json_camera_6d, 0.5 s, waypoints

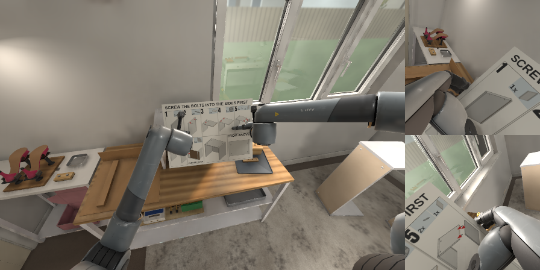R 201 -38 691, -48 -3 88, 87 -11 48, 96, tips 17 -11 122, 29 102 125, 6 105 125, -18 105 121. L -125 -7 655, 25 -10 96, 96 -5 -26, 96, tips 17 12 122, 29 -101 125, 6 -105 124, -18 -105 121. Base. Head -9 39. Camera 1609, 0 -77 -63
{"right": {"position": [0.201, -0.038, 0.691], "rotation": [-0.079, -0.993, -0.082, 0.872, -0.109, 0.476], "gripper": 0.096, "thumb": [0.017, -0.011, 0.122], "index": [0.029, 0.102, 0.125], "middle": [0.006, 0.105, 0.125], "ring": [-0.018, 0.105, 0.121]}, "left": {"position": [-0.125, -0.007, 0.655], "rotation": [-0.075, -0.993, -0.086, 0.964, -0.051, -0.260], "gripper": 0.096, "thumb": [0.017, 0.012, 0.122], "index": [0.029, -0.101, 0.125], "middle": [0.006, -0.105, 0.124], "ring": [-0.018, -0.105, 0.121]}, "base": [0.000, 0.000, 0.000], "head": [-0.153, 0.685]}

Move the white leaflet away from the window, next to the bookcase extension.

{"right": {"position": [0.194, -0.038, 0.691], "rotation": [-0.088, -0.993, -0.084, 0.867, -0.118, 0.485], "gripper": 0.083, "thumb": [0.017, -0.012, 0.122], "index": [0.026, 0.089, 0.128], "middle": [0.006, 0.106, 0.125], "ring": [-0.018, 0.105, 0.121]}, "left": {"position": [-0.118, -0.008, 0.655], "rotation": [-0.065, -0.994, -0.087, 0.963, -0.040, -0.268], "gripper": 0.083, "thumb": [0.017, 0.012, 0.122], "index": [0.028, -0.089, 0.127], "middle": [0.006, -0.105, 0.124], "ring": [-0.018, -0.105, 0.121]}, "base": [-0.001, 0.000, 0.037], "head": [-0.153, 0.686]}
